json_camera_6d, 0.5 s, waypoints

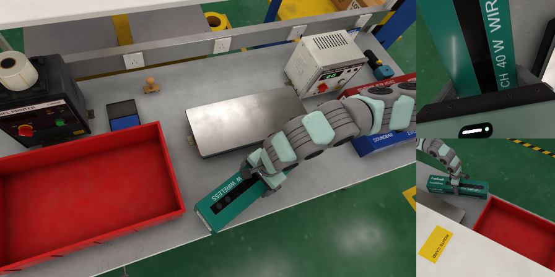R 151 139 829, -10 43 90, -61 -74 28, 99. Base. Camera 867, 11 -43 -90
{"arm": {"position": [0.151, 0.139, 0.829], "rotation": [-0.784, 0.521, -0.338, -0.612, -0.740, 0.279], "gripper": 0.099}, "base": [0.000, 0.000, 0.000]}

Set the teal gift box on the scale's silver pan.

{"arm": {"position": [0.161, 0.029, 0.812], "rotation": [-0.862, 0.410, -0.298, -0.496, -0.802, 0.332], "gripper": 0.089}, "base": [0.000, 0.000, 0.000]}
